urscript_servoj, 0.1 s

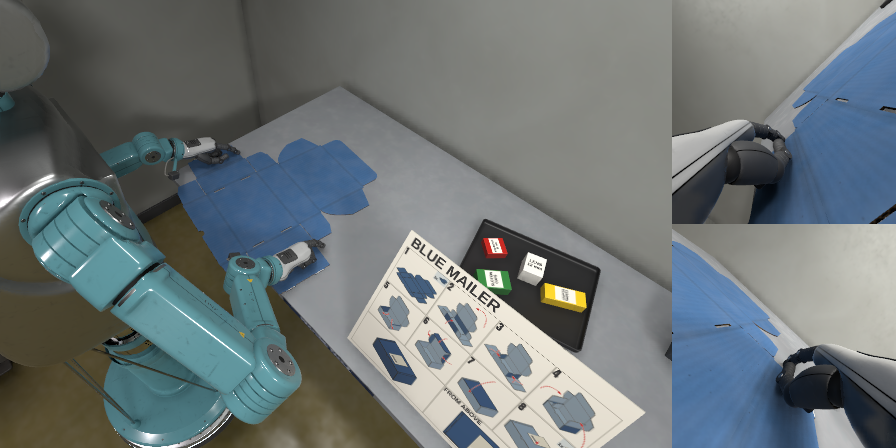R joints 29 56 -78 120 -30 -67 100, 416 -239 765, 37 -2 -93, 92 -8 38, 0, tips 33 78 94, 29 110 121, 5 41 64. L joints -9 13 -6 115 2 -37 9, 454 230 766, 38 -3 -92, -92 7 -38, 0, tips 32 -78 95, 29 -111 121, 5 -40 64. Torso joints 297. Base. Camera 98 -679 1622, 42 45 -79, 74 -68 1
servoj([0.5139, 0.9817, -1.3650, 2.0975, -0.5257, -1.1752, 1.7477]) # right
rq_move(255) # right
set_thumb([0.033, 0.078, 0.094]) # right
set_index([0.029, 0.110, 0.121]) # right
set_middle([0.005, 0.041, 0.064]) # right
servoj([-0.1641, 0.2189, -0.0981, 1.9995, 0.0386, -0.6425, 0.1637]) # left
rq_move(255) # left
set_thumb([0.032, -0.078, 0.095]) # left
set_index([0.029, -0.111, 0.121]) # left
set_middle([0.005, -0.040, 0.064]) # left
set_torso([0.297])
set_base([0.000, 0.000, 0.0000])

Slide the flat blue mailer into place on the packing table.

servoj([0.4918, 0.9990, -1.3881, 2.1225, -0.5623, -1.1674, 1.7439]) # right
set_thumb([0.033, 0.074, 0.098]) # right
set_index([0.028, 0.109, 0.121]) # right
set_middle([0.005, 0.040, 0.064]) # right
servoj([-0.2763, 0.2164, -0.0870, 2.0771, -0.0392, -0.6255, 0.2359]) # left
set_thumb([0.033, -0.078, 0.095]) # left
set_index([0.029, -0.108, 0.122]) # left
set_base([0.000, 0.000, 0.0001])
